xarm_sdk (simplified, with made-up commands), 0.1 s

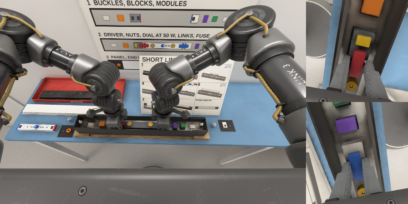R 367 -40 925, 0 0 -100, -100 2 0, 18. L 372 151 924, 0 0 -100, 100 -2 0, 24. Base. Head 0 57. Camera 120 0 1500, 54 0 -84, 0 -100 0
right.set_servo_cartesian([367.4, -40.4, 924.9, 179.8, -0.2, -90.9])
right.set_gripper_position(139)
left.set_servo_cartesian([372.0, 151.3, 923.8, 179.9, 0.0, 88.8])
left.set_gripper_position(187)
base.move(0.0, 0.0, 0.0)
head.move(0.0, 57.3)

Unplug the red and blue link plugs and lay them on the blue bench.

right.set_servo_cartesian([367.5, -40.4, 924.3, 179.8, -0.2, -90.9])
right.set_gripper_position(67)
left.set_servo_cartesian([372.0, 151.3, 923.8, 179.8, 0.0, 88.9])
left.set_gripper_position(72)
base.move(0.2, 0.0, 0.0)
